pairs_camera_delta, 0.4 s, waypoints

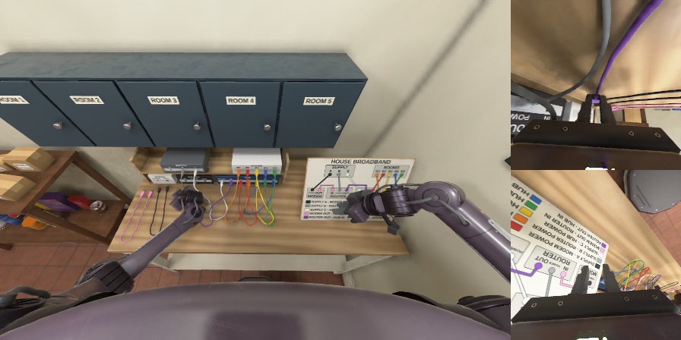R 308 143 631, -32 29 90, -71 55 -43, 25. L -381 136 835, -63 10 77, -52 68 -52, 14. Base. Head 0 52. Camera 769, 0 -61 -79

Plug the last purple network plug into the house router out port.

R: position x=+0 y=+0 z=-1 | L: position x=+4 y=-42 z=-95 rotation rx=-0.4 ry=+16.2 rz=+20.7 grip=-14 | base forward=+0 left=+0 turn_left=+0.0
